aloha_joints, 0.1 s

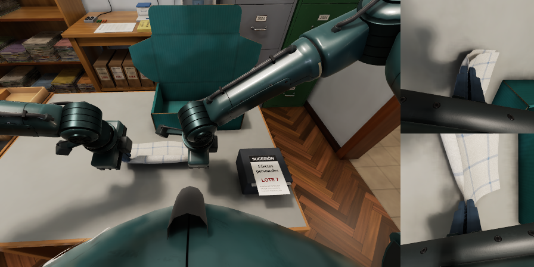R joints 107 10 -121 113 78 -63 18, 394 -16 63, 28 -3 -96, 96 -4 28, 2. L joints 105 51 -124 128 66 -63 -9, 402 197 65, 29 -1 -96, 96 -3 29, 2. Torso joints 385. Base. Head -3 49. Camera 107 -4 491, 66 -3 -75, -5 -100 0
[1.834, 0.896, -2.162, 2.233, 1.150, -1.101, -0.155, 0.02, 1.860, 0.179, -2.110, 1.978, 1.354, -1.104, 0.320, 0.02, 0.385, 0.000, 0.000, 0.000, -0.050, 0.849]

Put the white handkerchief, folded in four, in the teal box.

[1.766, 0.927, -2.193, 2.328, 0.935, -1.115, -0.016, 0.00, 1.841, 0.124, -2.157, 2.061, 1.198, -1.126, 0.519, 0.05, 0.385, 0.000, 0.000, 0.000, -0.051, 0.849]
